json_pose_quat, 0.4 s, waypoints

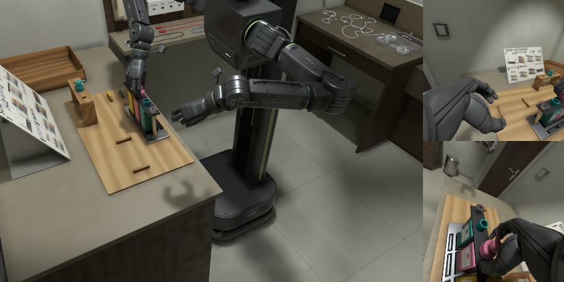R 459 -23 966, 0 -1 -100, 66 75 -1, 44, tips 13 11 104, 20 68 105, 5 68 105, -8 34 55, -18 33 50. L 441 296 1060, 0 -65 -76, -100 -1 0, 36, tips 12 -15 104, 20 -63 106, 5 -63 106, -9 -34 56, -18 -33 50. Base. Camera 818 1045 1698, -41 -63 -66, -86 51 4
{"right": {"position": [0.459, -0.023, 0.966], "rotation": [0.003, 0.351, 0.936, -0.005], "gripper": 0.044, "thumb": [0.013, 0.011, 0.104], "index": [0.020, 0.068, 0.105], "middle": [0.005, 0.068, 0.105], "ring": [-0.008, 0.034, 0.055], "little": [-0.018, 0.033, 0.050]}, "left": {"position": [0.441, 0.296, 1.060], "rotation": [0.247, 0.667, -0.659, 0.247], "gripper": 0.036, "thumb": [0.012, -0.015, 0.104], "index": [0.020, -0.063, 0.106], "middle": [0.005, -0.063, 0.106], "ring": [-0.009, -0.034, 0.056], "little": [-0.018, -0.033, 0.050]}, "base": [0.000, 0.000, 0.000]}

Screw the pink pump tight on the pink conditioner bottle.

{"right": {"position": [0.460, -0.023, 0.967], "rotation": [0.002, 0.255, 0.967, 0.002], "gripper": 0.045, "index": [0.020, 0.067, 0.105], "little": [-0.018, 0.033, 0.049]}, "left": {"rotation": [0.243, 0.667, -0.660, 0.248], "thumb": [0.013, -0.014, 0.105], "middle": [0.005, -0.064, 0.105]}}
